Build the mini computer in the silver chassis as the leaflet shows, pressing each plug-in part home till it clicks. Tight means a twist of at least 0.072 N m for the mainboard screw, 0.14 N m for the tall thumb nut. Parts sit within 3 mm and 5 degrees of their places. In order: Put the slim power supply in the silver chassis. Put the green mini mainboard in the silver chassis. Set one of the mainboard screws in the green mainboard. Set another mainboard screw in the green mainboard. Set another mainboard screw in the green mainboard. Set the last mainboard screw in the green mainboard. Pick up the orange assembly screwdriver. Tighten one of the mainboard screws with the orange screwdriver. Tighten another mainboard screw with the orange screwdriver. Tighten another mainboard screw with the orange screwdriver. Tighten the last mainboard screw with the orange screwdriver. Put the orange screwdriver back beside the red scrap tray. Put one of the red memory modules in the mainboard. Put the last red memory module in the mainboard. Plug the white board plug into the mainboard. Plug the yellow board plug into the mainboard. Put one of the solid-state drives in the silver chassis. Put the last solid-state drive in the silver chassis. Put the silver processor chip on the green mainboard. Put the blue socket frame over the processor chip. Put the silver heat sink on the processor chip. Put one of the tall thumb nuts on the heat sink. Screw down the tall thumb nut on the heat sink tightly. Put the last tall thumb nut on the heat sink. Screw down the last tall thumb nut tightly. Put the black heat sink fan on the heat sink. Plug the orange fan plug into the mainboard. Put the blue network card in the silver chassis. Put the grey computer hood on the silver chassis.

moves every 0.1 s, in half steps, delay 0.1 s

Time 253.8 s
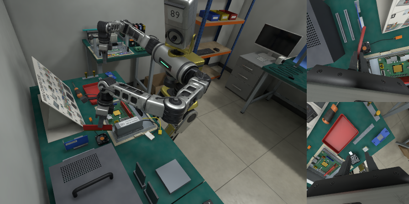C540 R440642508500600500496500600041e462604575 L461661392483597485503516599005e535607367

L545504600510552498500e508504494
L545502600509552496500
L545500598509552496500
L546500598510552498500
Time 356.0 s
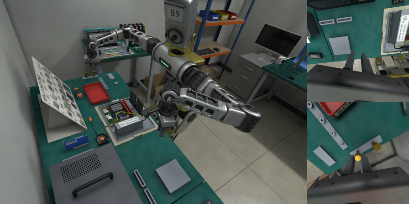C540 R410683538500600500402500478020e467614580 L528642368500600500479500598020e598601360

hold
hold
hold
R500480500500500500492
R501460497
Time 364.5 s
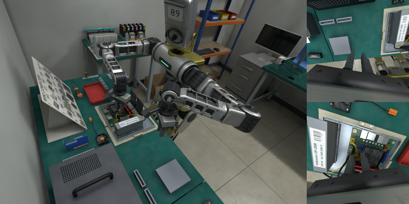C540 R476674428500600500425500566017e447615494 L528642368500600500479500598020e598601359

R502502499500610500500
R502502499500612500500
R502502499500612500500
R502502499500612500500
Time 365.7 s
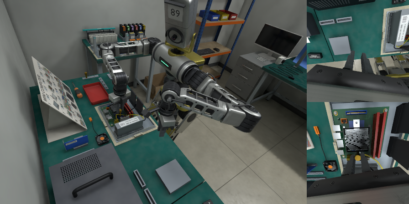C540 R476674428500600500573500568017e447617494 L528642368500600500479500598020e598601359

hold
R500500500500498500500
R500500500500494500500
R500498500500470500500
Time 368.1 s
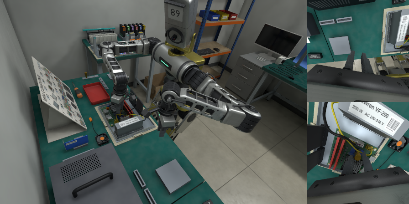C540 R476674428500600500488500401025e447614494 L528642368500600500479500598020e598601359

R500500500500390500500
R500500500502390499500
R500500500502392499500
R500500500500406500500
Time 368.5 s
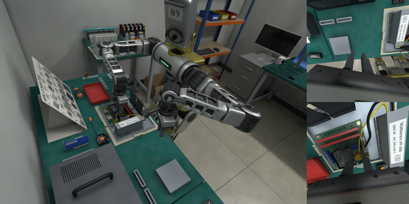C540 R476674428500600500565500424025e447614494 L528642368500600500479500598020e598601359

R500500500500426500500
R500500500500458500500
R500500500500484500500
hold
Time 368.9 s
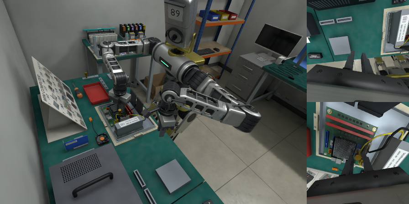C540 R476674428500600500592500460025e447614494 L528642368500600500479500598020e598601359

R500500500500500500492
hold
hold
R500500500500502500492
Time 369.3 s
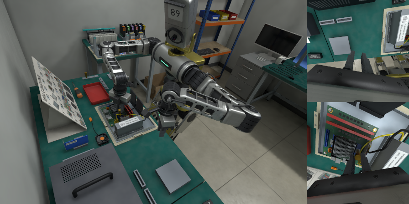C540 R476674428500600500592500460018e447614494 L528642368500600500479500598020e598601359

hold
R500500500500500500492
R500500500500504500500
R500500500500528500500
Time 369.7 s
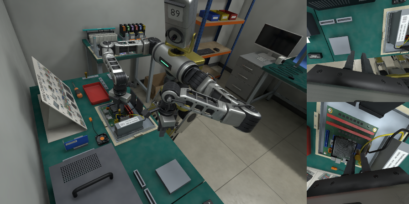C540 R476674428500600500591500460017e447614494 L528642368500600500479500598020e598601359

R500500500500558500500
R500500500500586500500
R500500500500602500500e499492498
R500500500500610500500
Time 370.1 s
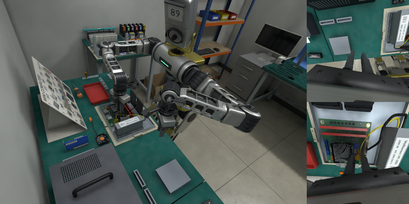C540 R476674428500600500561500421017e447613494 L528642368500600500479500598020e598601359

R500500500500612500500
R500500500500612500500
R500500500500610500500
R500500500500610500500
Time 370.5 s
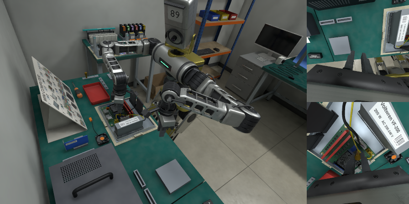C540 R476674428500600500483500401017e447613494 L528642368500600500479500598020e598602359

R500500500500612500500
R500500500500612500500
R500500500500612500500
R500500500500612500500
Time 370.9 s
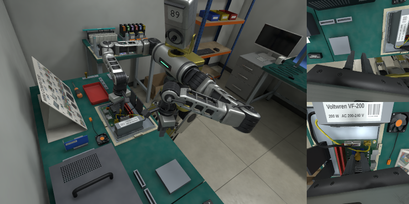C540 R476674428500600500416500446017e447614495 L528642368500600500479500598020e598602359

R500500500500612500500
R500500500500612500500
R500500500500612500500
R500500500500612500500
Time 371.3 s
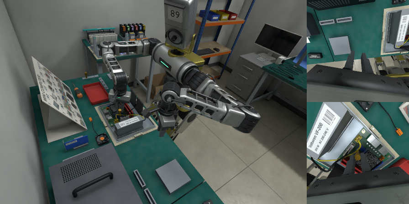C540 R476674428500600500404500526017e447614495 L528642368500600500479500598020e598602359

R500500500500612500500
R500500500500610500500
R500500500500610500500
R500500500500612500500
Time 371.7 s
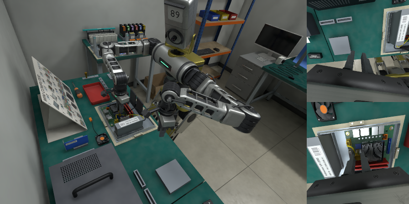C540 R476674428500600500454500589017e447615495 L528642368500600500479500598020e598602359

R500500500500612500500
R500500500500612500500
R500500500500608500500
R500500500500594500500
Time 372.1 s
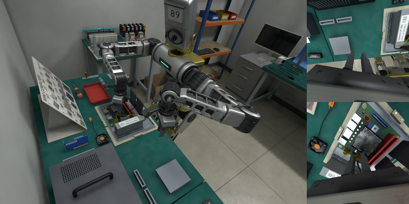C540 R476674428500600500535500594017e447616494 L528642368500600500479500598020e598602359

R500500500500574500500
R500500500500542500500
R500500500500516500500
hold
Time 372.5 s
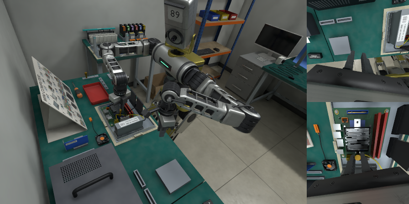C540 R476674428500600500572500569017e447616494 L528642368500600500479500598020e598602359

hold
R500500500500498500510
R500500500500498500508
hold
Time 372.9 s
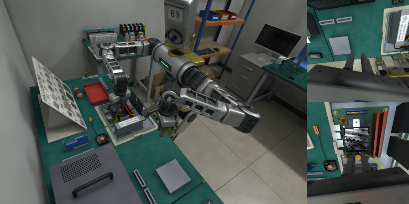C540 R476674428500600500573500569027e447616494 L528642368500600500479500598020e598602359

hold
R500500500500496500500
R500500500500472500500
R500500500500442500500
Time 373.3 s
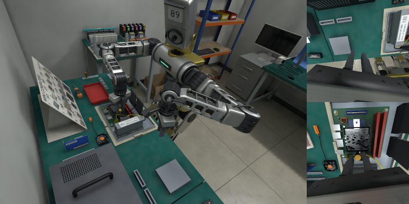C540 R476674428500600500570500572025e447616494 L528642368500600500479500598020e598602359

R500500500500416500500
R500500500500398500500
R500500500500390500500
R500500500500388500500
